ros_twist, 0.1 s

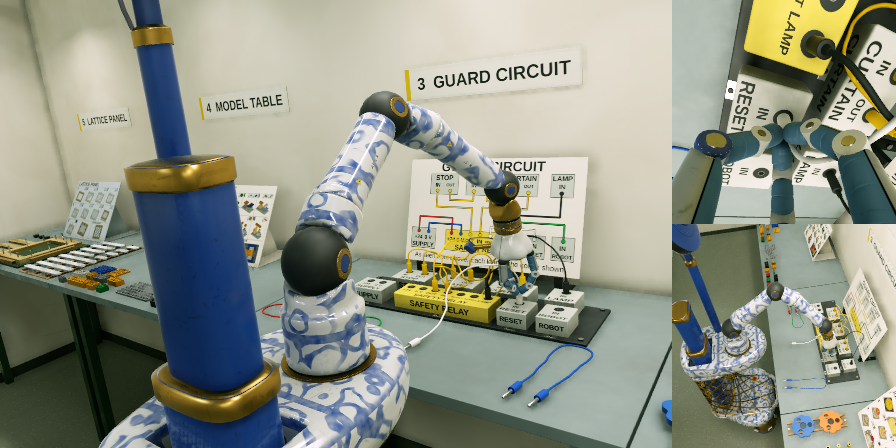R 611 -106 827, 17 -3 -99, 97 -19 17, 2, tips 0 -9 144, 8 3 143, -9 3 143. Base. Camera -563 -576 1322, 74 63 -24, 62 -78 -12

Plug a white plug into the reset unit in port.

twist: {linear: {x: -0.001, y: -0.001, z: 0.016}, angular: {x: 0.00, y: 0.00, z: 0.00}}
gripper: {position: 0.030}
thumb: {thumb_x: 0.000, thumb_y: -0.009, thumb_z: -0.001}
index: {index_x: 0.014, index_y: 0.012, index_z: -0.004}
middle: {middle_x: -0.014, middle_y: 0.012, middle_z: -0.003}
cmd_vel: {linear: {x: 0.000, y: 0.000}, angular: {z: 0.00}}
